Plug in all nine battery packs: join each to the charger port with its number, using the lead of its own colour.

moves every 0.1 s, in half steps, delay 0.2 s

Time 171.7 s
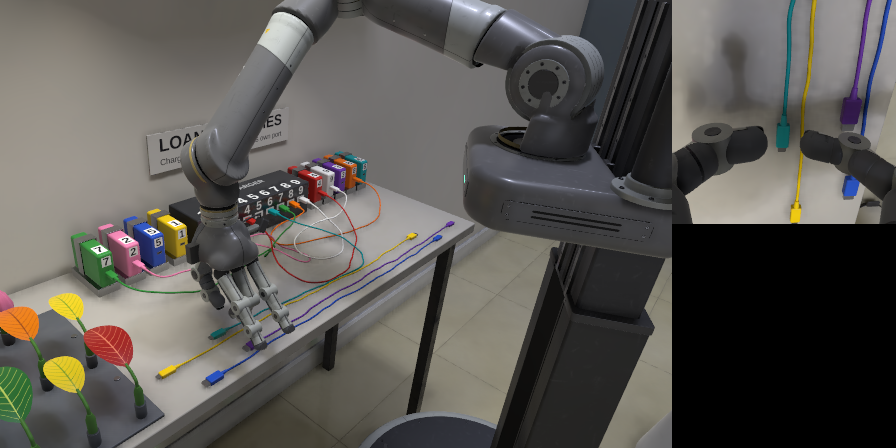C528 R462646434505600496574493433023t500476658i530625657m500522660r470625656e503512494

R500524500
R500512498
hold
hold
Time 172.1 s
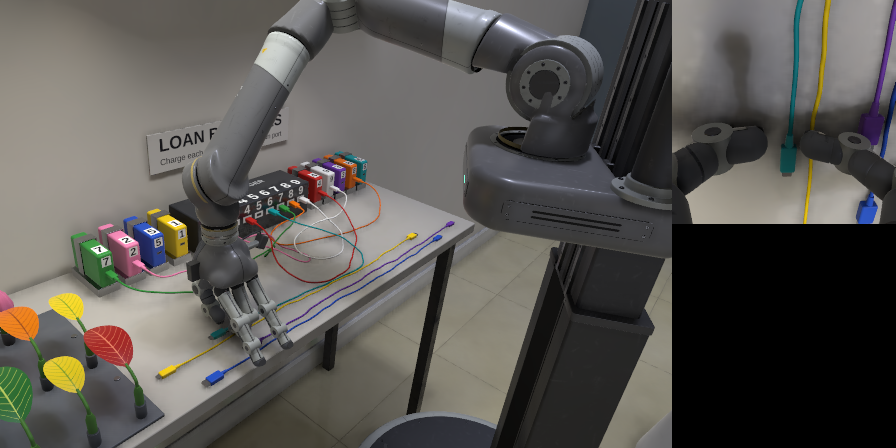C528 R461653434505600496574493433023t500476658i530625657m500522660r470625656e502516494

Rt500505500m500496500
Rt500506500
Rm500496500
Rt500504500m500496500
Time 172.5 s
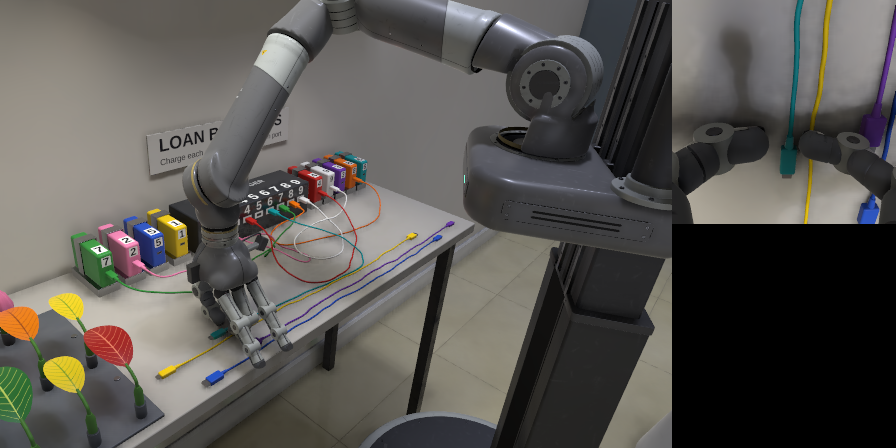C528 R461653434505600496574494433017t500479658i530625657m500519660r470625656e502515494

Rt500503500m500496500
Rt500503500m500496500
Rt500503500m500496501
Rt500504500m500496501
